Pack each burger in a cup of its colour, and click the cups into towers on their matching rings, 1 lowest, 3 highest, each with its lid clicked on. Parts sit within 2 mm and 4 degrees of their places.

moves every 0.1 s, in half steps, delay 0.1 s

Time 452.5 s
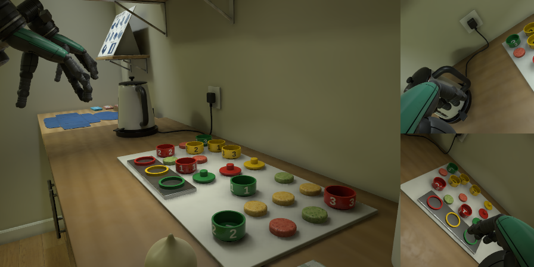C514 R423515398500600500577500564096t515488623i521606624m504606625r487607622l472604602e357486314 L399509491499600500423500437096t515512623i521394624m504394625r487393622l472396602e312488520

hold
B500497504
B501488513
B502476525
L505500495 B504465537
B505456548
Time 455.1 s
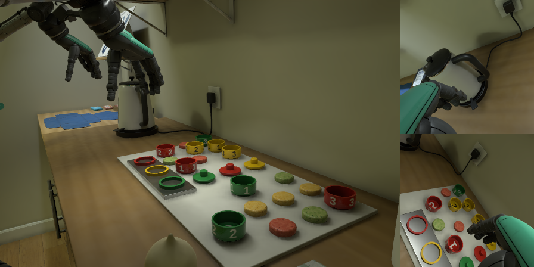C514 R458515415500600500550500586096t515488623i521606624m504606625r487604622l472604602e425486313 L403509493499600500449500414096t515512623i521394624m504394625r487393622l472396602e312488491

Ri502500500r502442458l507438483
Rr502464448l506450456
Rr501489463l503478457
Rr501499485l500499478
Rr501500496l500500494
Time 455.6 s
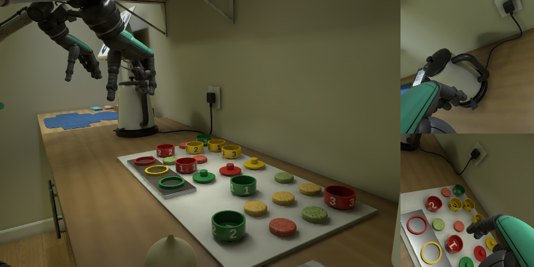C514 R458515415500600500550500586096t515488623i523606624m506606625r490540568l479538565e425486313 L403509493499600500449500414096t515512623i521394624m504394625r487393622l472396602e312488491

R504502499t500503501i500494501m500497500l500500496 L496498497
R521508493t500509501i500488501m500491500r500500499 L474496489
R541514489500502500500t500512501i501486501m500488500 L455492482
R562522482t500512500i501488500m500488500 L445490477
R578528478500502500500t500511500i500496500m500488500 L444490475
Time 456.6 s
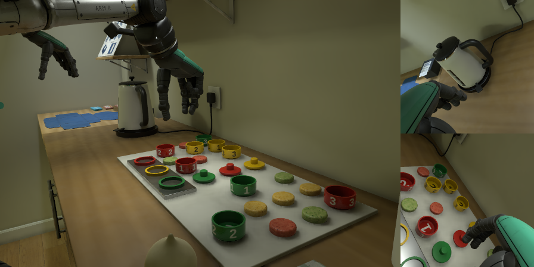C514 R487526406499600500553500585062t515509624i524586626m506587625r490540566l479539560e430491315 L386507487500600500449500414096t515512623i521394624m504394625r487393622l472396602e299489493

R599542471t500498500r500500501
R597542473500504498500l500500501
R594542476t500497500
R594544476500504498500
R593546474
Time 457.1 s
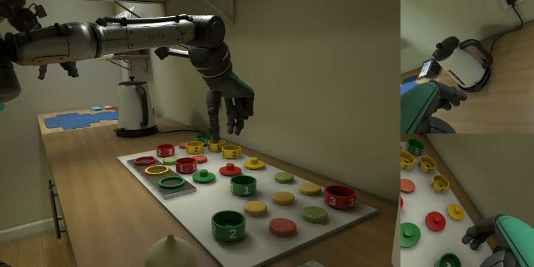C514 R512537399500600500555500583060t515510624i524585626m506585625r490540566l479539560e439497320 L386507487499600500449500414096t515512623i521394624m504394625r487393622l472396602e299488493

R593550474498504500500
R590552476
R580552480500504498500
R566552483
R545548488
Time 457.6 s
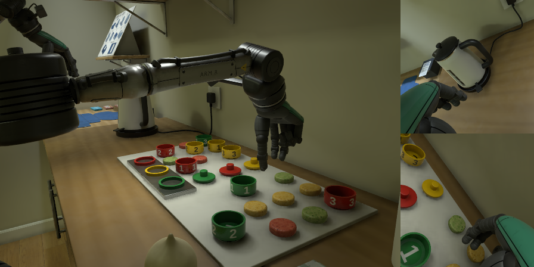C514 R535550392499600500558500581060t515509624i524585626m506585625r490540566l479539560e449507330 L387507487499600500449500414096t515512623i521394624m504394625r487393622l472396602e299488493

R526540495
R510520497
R502506500
hold
hold
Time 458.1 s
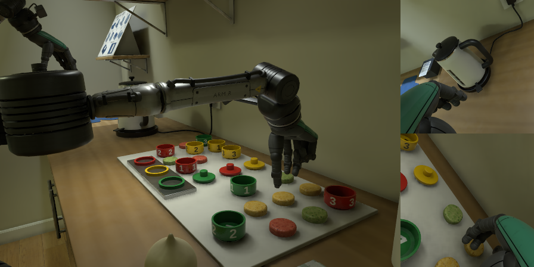C514 R539557391500600500558500581060t515509624i524585626m506585625r490540566l479539560e452512334 L387507487499600500449500414096t515512623i521394624m504394625r487393622l472396602e299488493

hold
R500502500
R500516498
R500534498
R500546498
R500552498
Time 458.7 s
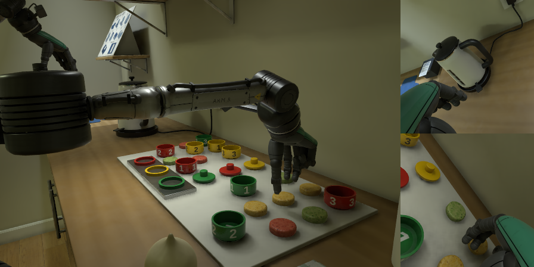C514 R539562391500600500558500581060t515509624i524585626m506585625r490540566l479539560e452512334 L386507487499600500449500414096t515512623i521394624m504394625r487393622l472396602e299488493

R499542496
R500528498
R500512498
Rm500501500
hold
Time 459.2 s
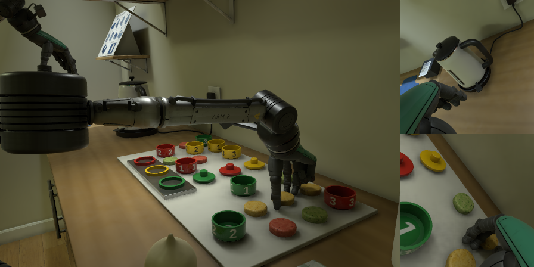C514 R539569390501600501559499581060t515509624i524585625m506585625r490540566l479539560e452512334 L386507487500600500449500414096t515512623i521394624m504394625r487393622l472396602e299488493

R500508500t500499500
Rt500503500i500498500m500498500
R498502500t500505500i500495500m500495500
R498496502
R498494502t500505500m500495500
Rt500504500i500495500m500495500
Rt500504500i500495500m500495500
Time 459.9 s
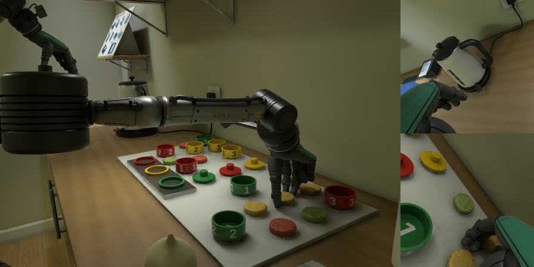C514 R539568391500600500559500581051t515514624i524580625m506580625r490540566l479539560e452512334 L387507487499600500449500414096t515512623i521394624m504394625r487393622l472396602e299488493

Rt500504500i500495500m500495500
Rt500504500i500495500m500495500
Rt500504500i500495500m500495500
Rt500499500i500494500m500501500
Rt500503500i500499500m500499500r500500499
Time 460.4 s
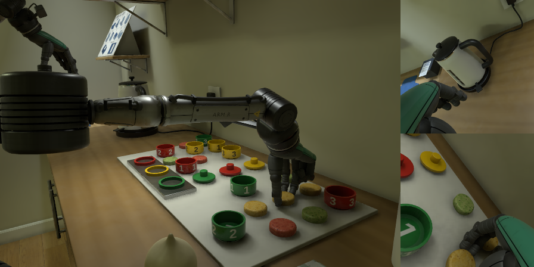C514 R539568391500600500559500581041t515517625i524573626m506573625r490540566l479539560e452512334 L387507487499600500449500414096t515512623i521394624m504394625r487393622l472396602e299488493

Rt500507499i499499499m500498499r500500497l500500498
R498496500t500507499
R499478504i500497499m500497499r500500497l501500497
R496456513r500500497
R485450540500502500500i500497500r500501498l500501498
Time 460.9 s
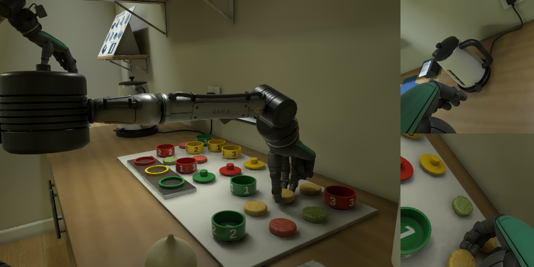C514 R539565391500600500559500581039t515519624i524573625m506573625r490540563l479539557e452512334 L387507487499600500449500414096t515512623i521394624m504394625r487393622l472396602e299488493

R475456570500504500500r500501498
R468472597500504500500
R464486608500504500500 L500500500
R460498614500504500500
R462498614500504500500
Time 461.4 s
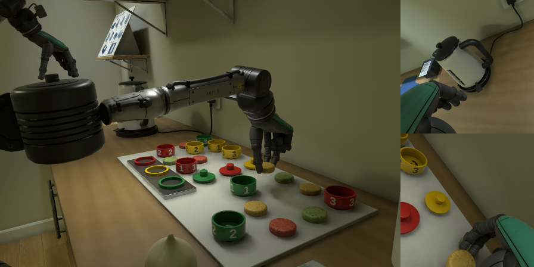C514 R532558412500600500561500579038t515519624i524572625m506573625r490541561l478540555e454515338 L386507487499600500449500414096t515512623i521394624m504394625r487393622l472396602e299488493

R462498614500504498500
R460498612500504498500
R460498612500504500500
R460498612500504500500
R460500612500504500500
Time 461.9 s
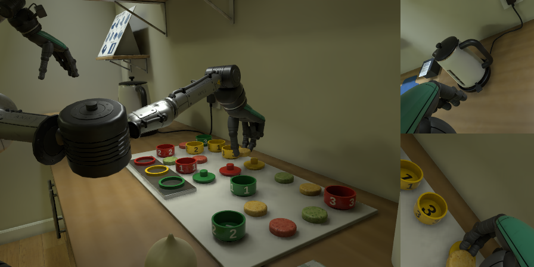C514 R523557441499600500564501577038t515519624i524572625m506572625r490541561l478540555e459525353 L387507486499600500449500414096t515512623i521394624m504394625r487393622l472396602e299488493

R460500612502504498500
R460500612502506498500
R462498612
R463498604500504500500e490496590
R468498593
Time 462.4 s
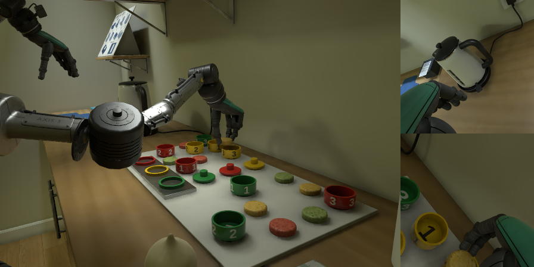C514 R513558470500600500567500574038t515520624i524572625m506572625r490541561l478540555e459530377 L387507486499600500449500414096t515512623i521394624m504394625r487393622l472396602e299488493

R473498574500504498500t501505500i500497500l501500499
R481498553
R489498528m500497500
hold
R500500500
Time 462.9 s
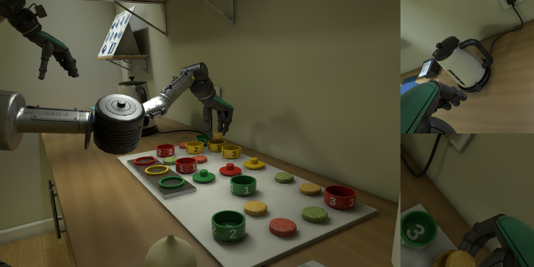C514 R508558485500600499568500573037t515520625i524572626m506572625r490541560l479540555e456529392 L386507487499600500449500414096t515512623i521394624m504394625r487393622l472396602e299488493

hold
R500502500
R500512500
R502522498
R502518498
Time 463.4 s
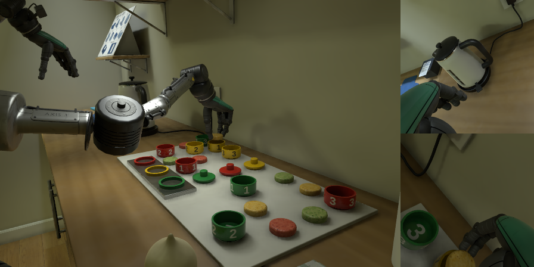C514 R509559485500600500568500573037t516520625i524572626m506572625r490541560l479540555e456529392 L386507487499600500449500414096t515512623i521394624m504394625r487393622l472396602e299488493

hold
hold
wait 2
Rt499494500i500502500m500502500
Ri500503501m501503501
Rt499494500m501503501
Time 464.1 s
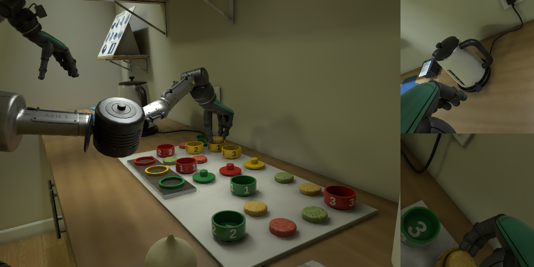C514 R509561484500600500568500573040t515517625i524572626m506572625r490541560l479540555e456530392 L387507486499600500449500414096t515512623i521394624m504394625r487393622l472396602e299488493

Rt499494500i499503501m499503501
Rt499494500i499503500m499502500
Rt499494500
Rt499495500i499502500m499502500
Ri499502500m499502500
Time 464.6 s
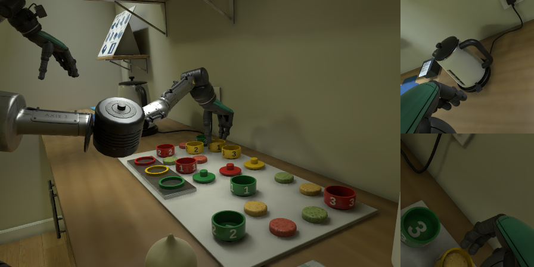C514 R509561484500600500568500573053t514508625i523577627m506576626r490541560l479540555e456530392 L387507486499600500449500414096t515512623i521394624m504394625r487393622l472396602e299488493

Ri499502500
Ri499502500m499502500
Ri499502500
Rm499502500
Rt502502500i502506499m502507499r500499503l500499503
R498502498
R498508498i502504499
R498516498r500500502l500500502
